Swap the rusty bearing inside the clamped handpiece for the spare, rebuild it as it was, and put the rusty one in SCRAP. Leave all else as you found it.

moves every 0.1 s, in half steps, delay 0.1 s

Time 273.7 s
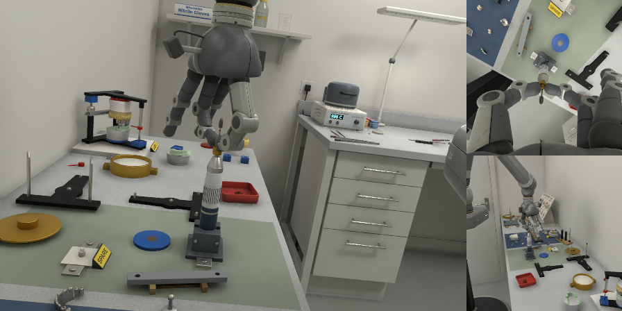C514 R500535396500600497454503589006t500482658i530610668m500511660r470609668e566397377

R503502499500606500500e499496486
R503502499500604500500
R503502499500602500500
R504502497500602500500
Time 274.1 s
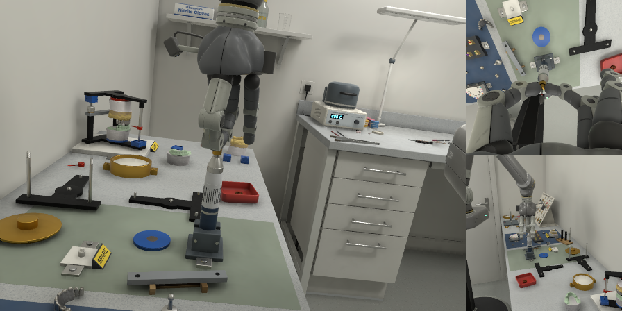C514 R500536396498600498531503595006t500482658i530610668m500511660r470609668e566396373

R502502496500600500500
R502504496500600500500
R502504496500598500500
R500502496500592500500
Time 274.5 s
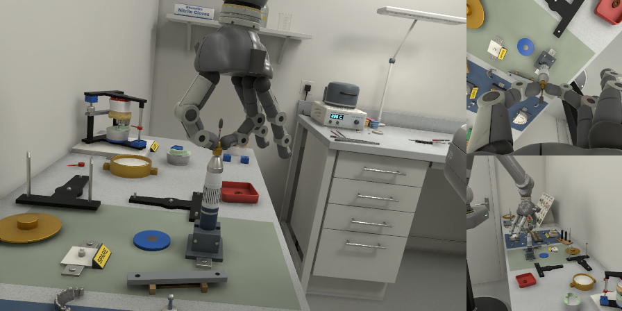C514 R501536395497600500588503547006t500482658i530610668m500511660r470609668e566395369

R499502497500578500500
R499502497500558500500
R499502497500530500500
hold
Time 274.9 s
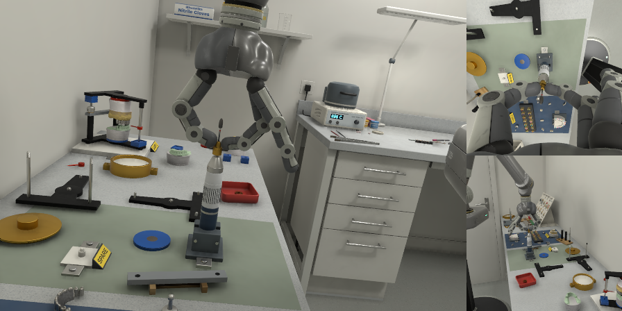C514 R501536395497600502599503490006t500482658i530610668m500511660r470609668e565395365

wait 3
Rt500502499m500497498
R500502500498498499500t500501500m500499500
Rt500499500m500501500
R498504499501494498500t500497500m500502500
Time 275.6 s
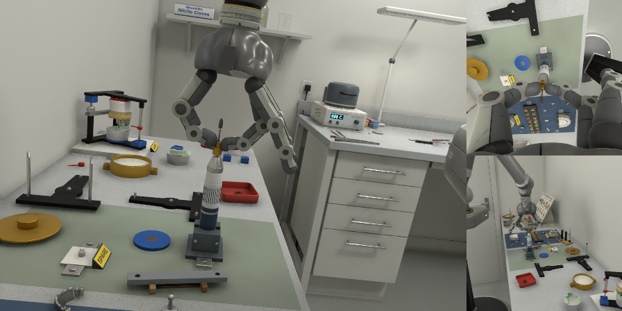C514 R501536395497600502599503487006t500482658i530610668m500511660r470609668e565395365

R498506499500474496500t500496500m500504500
R497508501498450495500t500495500i500501499m500506500r500501499e492506519
R498508504499422493500t500495500i500508495m500510501r500508495e495506522
R501506503501400494500t500498500i500511492m500509501r500511492e494506519
